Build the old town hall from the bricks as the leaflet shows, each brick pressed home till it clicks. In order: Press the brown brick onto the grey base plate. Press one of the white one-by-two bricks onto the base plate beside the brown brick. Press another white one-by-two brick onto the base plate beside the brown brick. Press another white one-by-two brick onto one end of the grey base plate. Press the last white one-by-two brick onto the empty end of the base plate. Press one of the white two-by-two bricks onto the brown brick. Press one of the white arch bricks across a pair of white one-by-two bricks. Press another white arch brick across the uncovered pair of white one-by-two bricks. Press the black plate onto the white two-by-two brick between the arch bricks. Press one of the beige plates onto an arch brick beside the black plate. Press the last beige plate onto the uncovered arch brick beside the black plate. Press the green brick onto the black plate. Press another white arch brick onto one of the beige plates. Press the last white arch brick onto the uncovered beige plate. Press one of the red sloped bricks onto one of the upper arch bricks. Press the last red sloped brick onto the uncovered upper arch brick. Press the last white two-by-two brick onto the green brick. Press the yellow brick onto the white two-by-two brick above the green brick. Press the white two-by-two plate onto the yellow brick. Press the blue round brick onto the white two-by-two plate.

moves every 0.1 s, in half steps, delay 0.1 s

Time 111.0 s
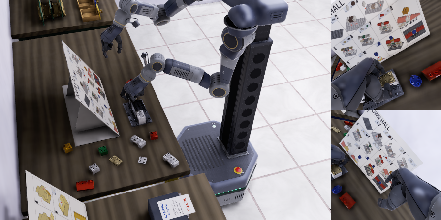C544 R444768627500600500420500441035t515512624i515581626m506544575r491540566l479539559e501757699 L469801585499599514593496536016t516475607i517433608m506455563r490457556l478458551e567778583

L503502501
L504506499
hold
L502502499
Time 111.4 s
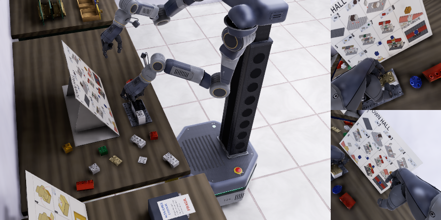C544 R444767627500600500420500441035t515512624i515581626m506544575r491540566l479539559e501757699 L469802586498599514592497538016t516475607i517433608m506455563r490457556l478458551e568778583

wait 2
L502504499t500499499i500503499
L502506499t500499500i500501500
L504502499t500502500i500499500
L504494499t500503500i500497500e497498510
L502480499t499505501i499496500
